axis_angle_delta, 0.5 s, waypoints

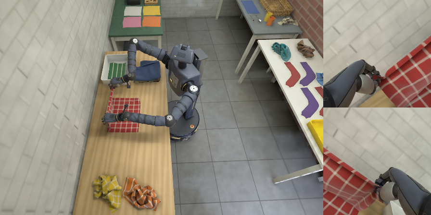R 642 -178 205, 48 -16 -86, 81 -29 51, 0, tips 15 48 121, 20 58 126, 3 54 124, -13 51 122, -28 53 110. L 781 104 195, 44 -26 -86, -74 44 -51, 0, tips 16 -48 120, 22 -59 126, 4 -54 124, -12 -51 122, -28 -53 109. Base. Camera 660 885 1423, -23 -48 -85, -90 44 -1

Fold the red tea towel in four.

right position: -5.1 2.4 -4.3; rotation: -0.42 -0.91 0.00 2.7; thumb: 0.3 2.1 -1.1; index: -0.1 -1.7 -0.7; middle: 0.1 -0.5 -0.3; ring: 0.0 0.0 0.0; little: 0.0 0.0 0.0
left position: -4.8 2.4 -4.1; rotation: -0.56 -0.82 0.07 2.9; thumb: 0.2 -1.9 -1.0; index: -0.2 1.9 -0.8; middle: 0.0 0.5 -0.3
base: 0.0 0.0 0.0
